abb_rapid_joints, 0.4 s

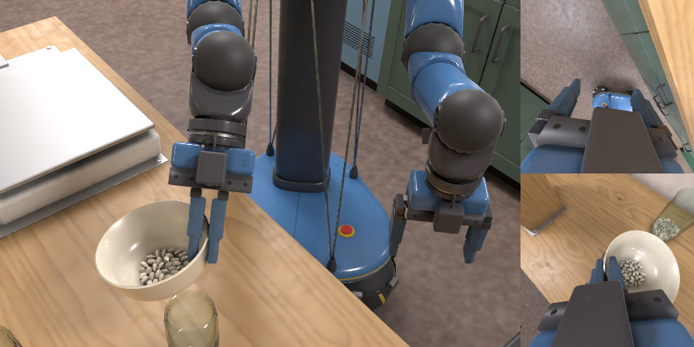R joints -14 51 68 -11 -75 4, 823 -78 1010, 71 -1 -71, 10 -99 11, 12. L joints 0 49 65 0 -114 0, 683 215 902, 0 0 -100, 0 -100 0, 94. Torso joints 580. Camera 1276 45 1557, -73 -9 -67, -13 99 1
T_ROB_R: MoveAbsJ [-13.5,51.2,67.8,-10.6,-75.1,3.7], vmax, fine, tool0;
T_ROB_R: g_MoveTo 11.7;
T_ROB_L: MoveAbsJ [0.0,48.7,65.0,0.0,-113.7,0.0], vmax, fine, tool0;
T_ROB_L: g_MoveTo 94.0;
Set_torso [580.4];

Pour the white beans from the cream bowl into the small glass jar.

T_ROB_R: MoveAbsJ [-16.3,59.0,55.0,-7.1,-69.7,15.0], vmax, fine, tool0;
T_ROB_R: g_MoveTo 0.0;
T_ROB_L: MoveAbsJ [0.0,48.6,65.2,0.0,-113.8,0.0], vmax, fine, tool0;
